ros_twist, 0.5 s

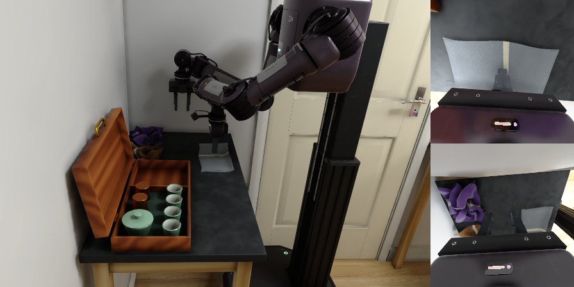R 455 -310 148, 0 0 -100, -100 -1 0, 40. L 321 -140 31, 0 -1 -100, 0 -100 1, 0. Base. Camera 454 1040 600, -10 -90 -41, -99 8 6

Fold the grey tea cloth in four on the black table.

right_twist: {linear: {x: 0.000, y: 0.000, z: 0.000}, angular: {x: 0.00, y: 0.00, z: 0.00}}
right_gripper: {position: 0.040}
left_twist: {linear: {x: 0.000, y: 0.000, z: -0.016}, angular: {x: 0.00, y: 0.00, z: 0.01}}
left_gripper: {position: 0.044}
cmd_vel: {linear: {x: 0.000, y: 0.000}, angular: {z: 0.000}}
